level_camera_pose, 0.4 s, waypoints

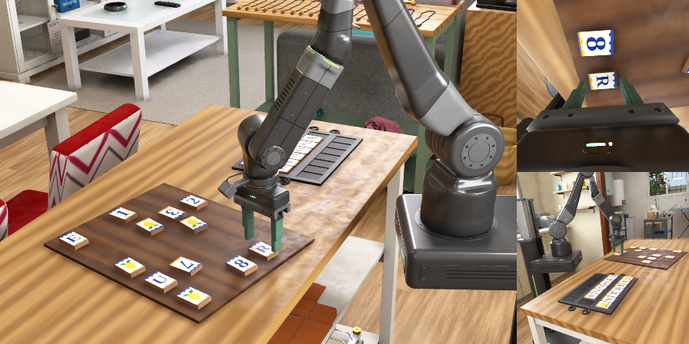R -10 793 1339, 0 100 0, -73 0 68, 64. Camera 834, -1 43 90, 100 2 0
R497698585500600500427500568064

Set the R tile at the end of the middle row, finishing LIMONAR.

R498703585
